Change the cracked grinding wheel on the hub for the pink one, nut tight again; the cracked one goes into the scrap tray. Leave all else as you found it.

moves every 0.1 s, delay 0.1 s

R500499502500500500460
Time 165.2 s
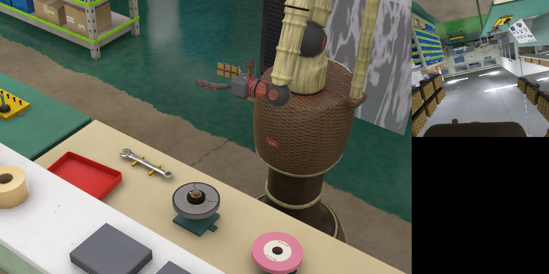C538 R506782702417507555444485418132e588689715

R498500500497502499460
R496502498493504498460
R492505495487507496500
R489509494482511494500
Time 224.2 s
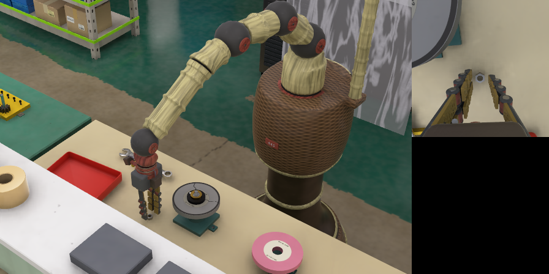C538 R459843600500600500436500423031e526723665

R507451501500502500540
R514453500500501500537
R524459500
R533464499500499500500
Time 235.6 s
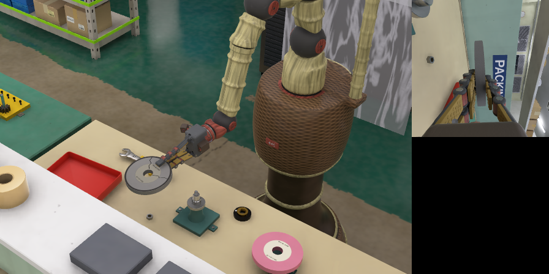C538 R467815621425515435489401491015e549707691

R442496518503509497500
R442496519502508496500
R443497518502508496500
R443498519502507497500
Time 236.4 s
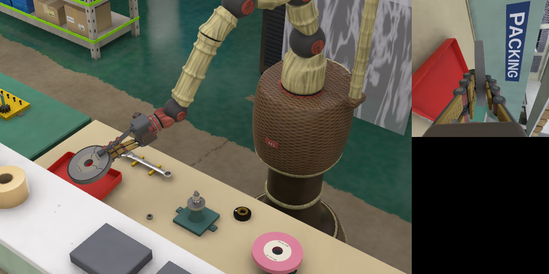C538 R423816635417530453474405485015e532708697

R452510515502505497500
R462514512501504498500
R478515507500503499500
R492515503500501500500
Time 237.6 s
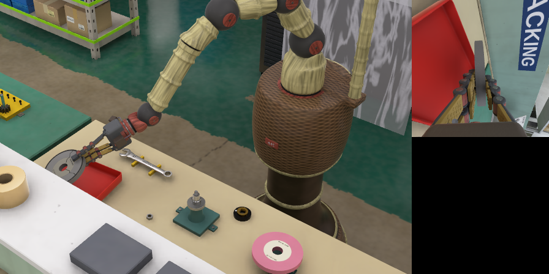C538 R400827641416538461466407484015e520719698

R502508500
R502516500
R501520500
R502520501
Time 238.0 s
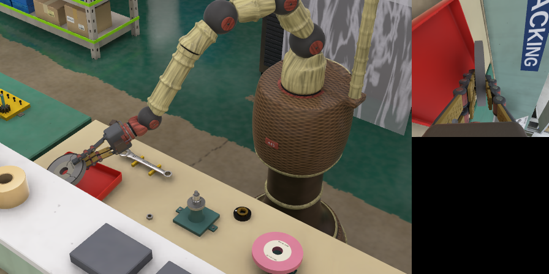C538 R400832641416538461466407484015e518722697

R502517501
R502512501500500500540
R502507500500500500540
R502502500500500501540
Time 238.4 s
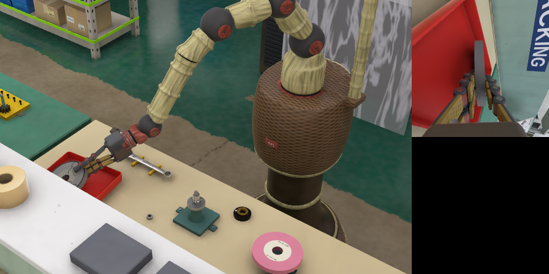C538 R400839641416538461465407484016e516728696

R502501500500500501540
R501499500500500500536
hold
hold
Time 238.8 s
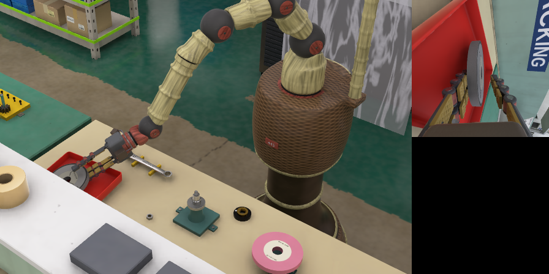C538 R400840641416538461466407484045e515730696

hold
hold
hold
hold
R501497500502500497500
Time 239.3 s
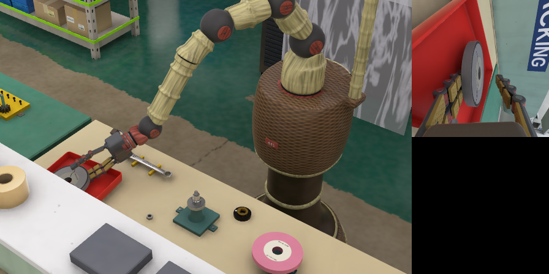C538 R400840641416538461466407484060e515730696

R501497500503500494500
R499497499505500489500
R499500499507500485500
R499499499509500483500
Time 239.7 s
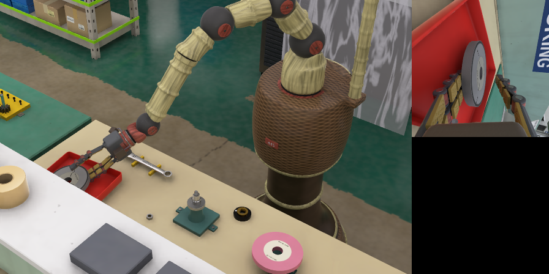C538 R400841641420546462458411481060e516727696

R499499499509500482500
R499499500509500482500
R500499501508500483500
R502500501508500483500
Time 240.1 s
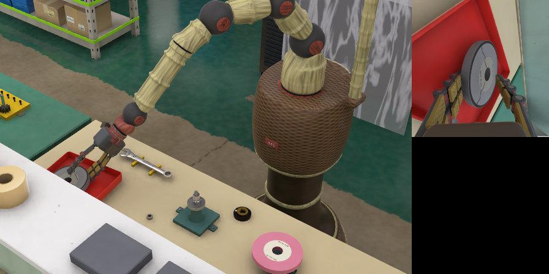C538 R398841641434568469438427471060e514721695

R504500502508500483500
R506499503507500485500
R508499504506500488500
R511499505504500492500
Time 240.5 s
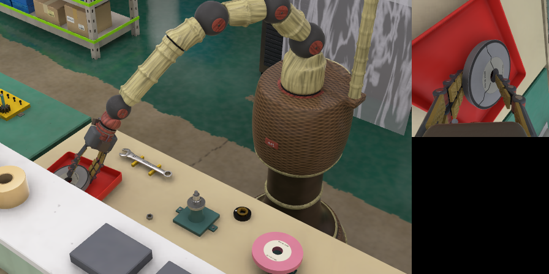C538 R399843641451584477424446464060e511721693

R511497505
R513498506
R512497505
R509499504
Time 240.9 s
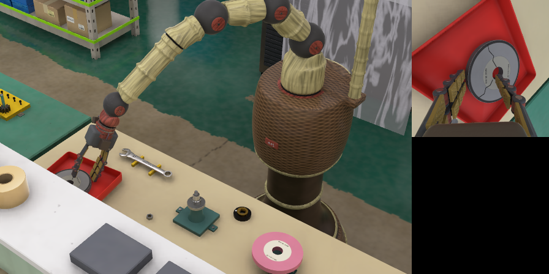C538 R403843643457588480420453463060e511720693

hold
hold
hold
hold
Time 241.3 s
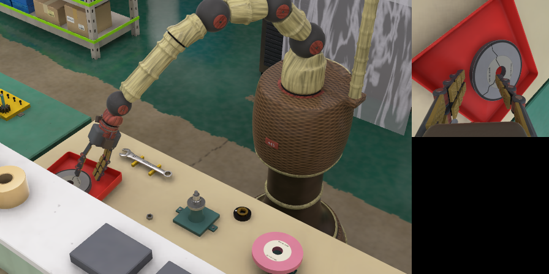C538 R405843644457588480420453463060e512719694

hold
hold
R503497500
hold
R503497500
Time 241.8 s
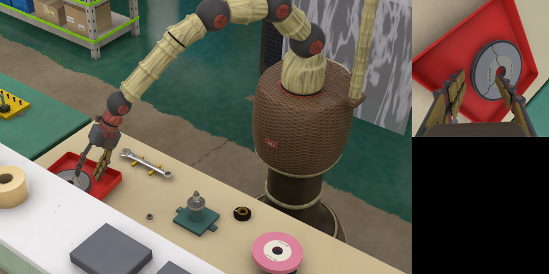C538 R405843644457588480420453463060e512719694

hold
hold
R503489501
R505479502500500500482
R507469502
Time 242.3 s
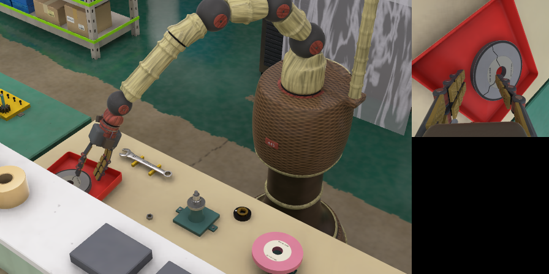C538 R406842644457588480420453463060e513718694

R510469501
R519471497500498500500
R530475492500497499500
R542479487500496499500
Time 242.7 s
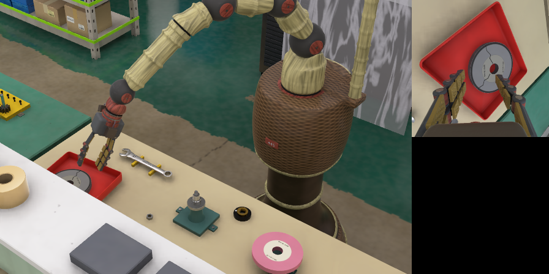C538 R410831644457588480420453462060e518709696

R550482484500495500500
R555486484500494500500
R556489483500493500500
R556491483500493499500
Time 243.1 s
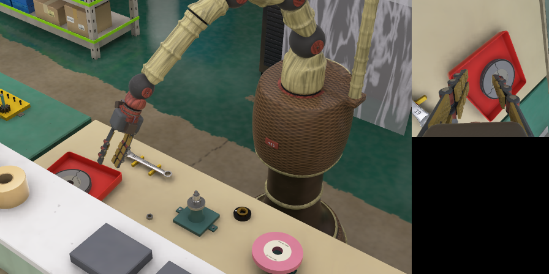C538 R428824638458588477423452457043e529697695

R556493482500493499500
R556494482500493499500
R556495482500492499500
R556496482500492499500
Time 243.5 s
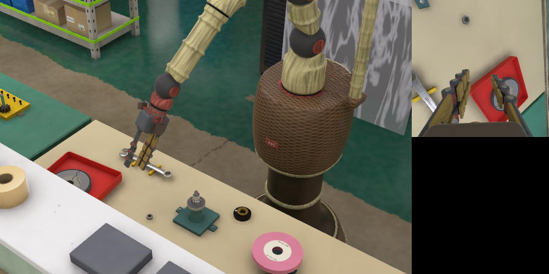C538 R450821631461588473428452450042e542689695

R556496482500492500500
R557498482498491502500
R556497481496490504500
R555499482493491507500
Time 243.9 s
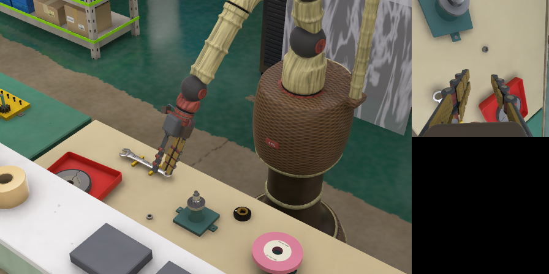C538 R473820623463587468434451443042e553684695

R555498481489491509500
R556500480487490511500
R557500478486489511500
R556501479486489510500
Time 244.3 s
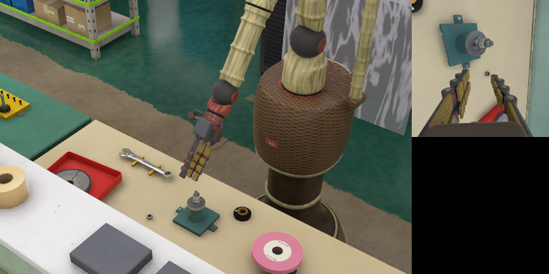C538 R494820616458577452449436442042e565682696

R555502480486489509500
R554502480486489508500
R553504481485489508500
R553504480485488508500
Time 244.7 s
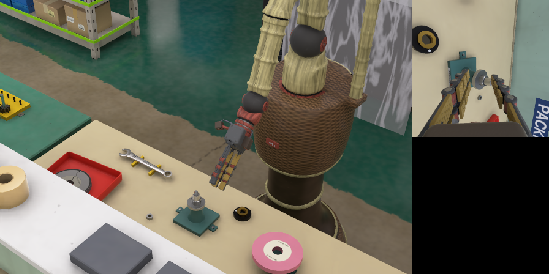C538 R516821607456561434467421449042e572685694

R553505480485488507500
R552506479484488506500
R552508479484488506500
R551511479483488506500
